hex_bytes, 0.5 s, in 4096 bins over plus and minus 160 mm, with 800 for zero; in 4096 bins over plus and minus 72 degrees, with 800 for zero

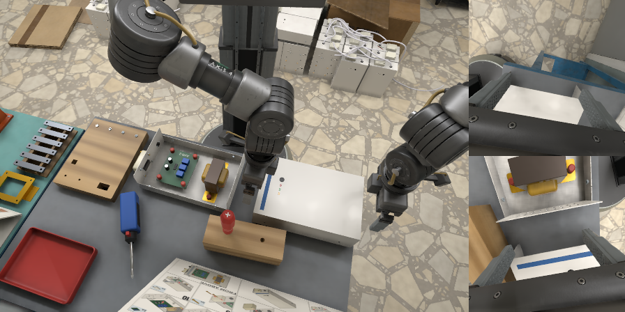R 48 699 343, -6 100 2, 26 -1 97, 109. L 341 687 272, 7 100 -1, -26 1 -97, 109. Base. Camera 794, 0 86 51, 100 0 0

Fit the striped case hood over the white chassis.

8008008008008008000338007F6876800800800024800800800
